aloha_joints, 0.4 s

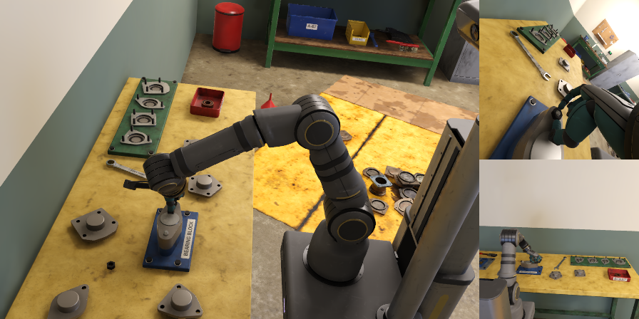R joints -1 22 9 98 -39 81 126, 457 -49 65, -1 -3 -100, -22 -98 3, 11, tips 10 24 90, 15 57 91, 6 38 53. Torso joints 468. Base. Camera 350 812 836, -3 -81 -58, -99 -4 11
[-0.014, 0.375, 0.163, 1.707, -0.686, 1.416, 2.198, 0.14, 0.010, 0.024, 0.090, 0.015, 0.057, 0.091, 0.006, 0.038, 0.053, 0.468, 0.000, 0.000, 0.000]

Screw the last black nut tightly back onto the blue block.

[-0.016, 0.378, 0.162, 1.697, -0.682, 1.427, 2.200, 0.22, 0.013, 0.018, 0.091, 0.014, 0.061, 0.091, 0.006, 0.037, 0.062, 0.468, 0.000, 0.000, 0.000]
